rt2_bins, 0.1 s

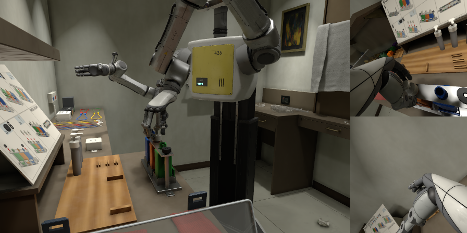R 411 -561 375, 76 65 -3, 65 -76 -9, 104, tips 9 -10 133, 25 112 135, 7 113 135, -11 113 131. L 502 24 152, 0 0 -100, -100 -9 0, 43, tips 14 -21 134, 25 -81 135, 7 -81 135, -11 -43 70. Base. Camera 1033 572 361, -74 -65 -20, -66 75 -1

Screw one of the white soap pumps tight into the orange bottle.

0 128 128 128 128 128 128 0 128 128 128 128 128 128 128 128 128 128 128 128 128 128 138 128 128 128 148 128 128 128 128 128 128 128 128 128 128 128 129 128 128 128
